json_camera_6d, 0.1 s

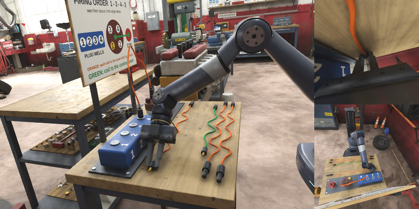R -13 184 728, -18 90 -39, 93 3 -36, 17. Camera 1221, -10 -94 -32
{"arm": {"position": [-0.013, 0.184, 0.728], "rotation": [0.312, 0.427, 0.849, 0.934, 0.028, -0.357], "gripper": 0.017}}

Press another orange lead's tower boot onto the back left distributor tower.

{"arm": {"position": [-0.013, 0.179, 0.727], "rotation": [0.308, 0.422, 0.853, 0.935, 0.030, -0.352], "gripper": 0.000}}
